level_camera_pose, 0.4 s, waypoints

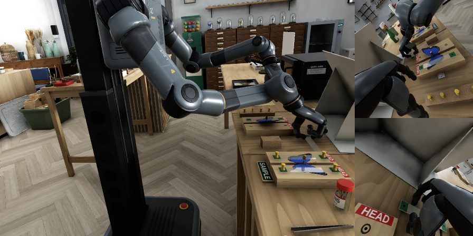R 424 390 730, 0 100 0, 95 0 -32, 7, tips 17 29 108, 25 61 109, 6 44 65, -13 41 59. L 395 300 997, 0 100 0, -21 0 98, 49, tips 17 -1 125, 27 -90 125, 6 -44 75, -13 -41 67. Base. Camera 395, -3 35 94, 100 8 0
R606597433500600500595500468007t500500500i500500500m500500500r500500500 L599575499500600500479500598049t500500500i500500500m500500500r500500500 B500500500

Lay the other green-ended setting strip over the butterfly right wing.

R605582433500600499596500471000t501504498i500496497 L599575499500600500479500598030t500488499i498518500
